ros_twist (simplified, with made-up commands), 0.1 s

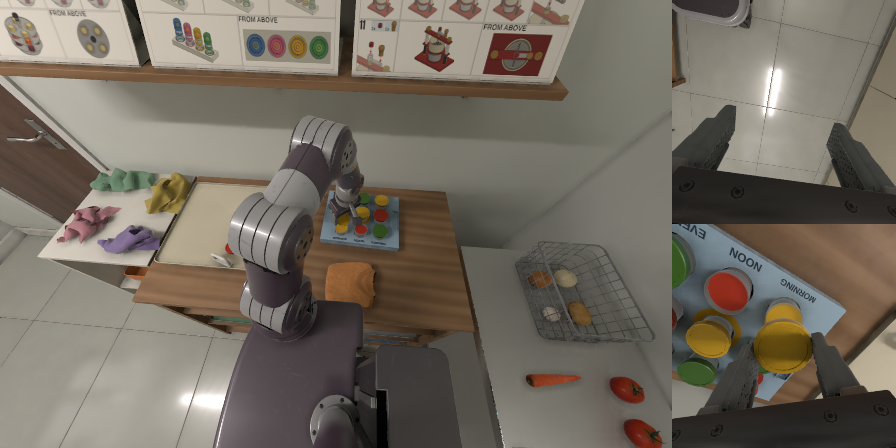R -42 -560 126, 8 -12 -99, 80 60 -1, 55. L 321 432 192, 0 0 -100, 0 100 0, 94. Base. Head -86 57. Camera -55 -70 839, 4 -54 -84, -100 -7 0

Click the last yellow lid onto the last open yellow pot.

right_twist: {linear: {x: 0.005, y: 0.009, z: -0.073}, angular: {x: 0.00, y: 0.00, z: 0.00}}
right_gripper: {position: 0.044}
left_twist: {linear: {x: 0.000, y: 0.000, z: 0.000}, angular: {x: 0.00, y: 0.00, z: 0.00}}
left_gripper: {position: 0.094}
cmd_vel: {linear: {x: 0.000, y: 0.000}, angular: {z: 0.00}}
head: {pan: 0.00, tilt: 0.00}
